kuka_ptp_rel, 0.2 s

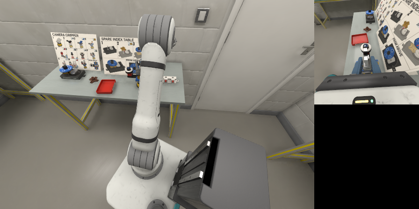R joints 74 30 88 -127 -77 62, 380 -491 222, 73 29 -62, 39 -92 2, 24. Torso joints 407. Base. Head -62 52. Camera -41 83 632, 29 -54 -79, -88 -47 0

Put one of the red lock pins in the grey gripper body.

PTP_REL {A1 0.65, A2 -1.47, A3 -0.68, A4 2.87, A5 1.43, A6 -0.92}
GRIP(35.1)
